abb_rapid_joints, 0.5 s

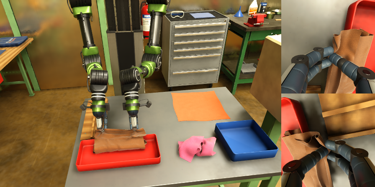R joints -19 20 89 -14 -67 -160, 638 -57 912, 6 1 -100, -100 1 -6, 0, tips 0 -8 145, 12 3 146, -12 2 147. L joints -17 17 92 -18 -69 -155, 629 88 909, 6 1 -100, 99 12 6, 0, tips 0 10 144, 12 1 146, -12 0 145. Torso joints 658. Base. Camera 1353 162 1560, -84 -4 -54, -3 100 -4
T_ROB_R: MoveAbsJ [-19.0,19.5,89.1,-14.0,-67.0,-159.8], vmax, fine, tool0;
T_ROB_R: g_MoveTo 0.0;
T_ROB_R: Set_thumb [0.0,-7.7,144.6];
T_ROB_R: Set_index [11.5,2.6,145.8];
T_ROB_R: Set_middle [-11.5,2.1,146.8];
T_ROB_L: MoveAbsJ [-17.3,17.3,91.9,-17.9,-69.0,-155.4], vmax, fine, tool0;
T_ROB_L: g_MoveTo 0.0;
T_ROB_L: Set_thumb [0.0,9.6,143.6];
T_ROB_L: Set_index [11.5,0.9,146.0];
T_ROB_L: Set_middle [-11.5,0.2,144.9];
Set_torso [657.5];
Set_base [0.0,0.0,0.0];

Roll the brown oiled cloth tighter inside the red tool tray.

T_ROB_R: MoveAbsJ [-19.1,17.8,88.8,-14.9,-63.1,-158.7], vmax, fine, tool0;
T_ROB_R: Set_thumb [0.0,13.2,132.9];
T_ROB_R: Set_index [11.5,-13.3,137.4];
T_ROB_R: Set_middle [-11.5,-16.9,136.6];
T_ROB_L: MoveAbsJ [-17.8,15.8,91.3,-19.8,-65.2,-154.0], vmax, fine, tool0;
T_ROB_L: Set_thumb [0.0,-9.0,133.7];
T_ROB_L: Set_index [11.5,17.5,136.6];
T_ROB_L: Set_middle [-11.5,14.4,137.0];
Set_base [0.0,-0.2,0.0];
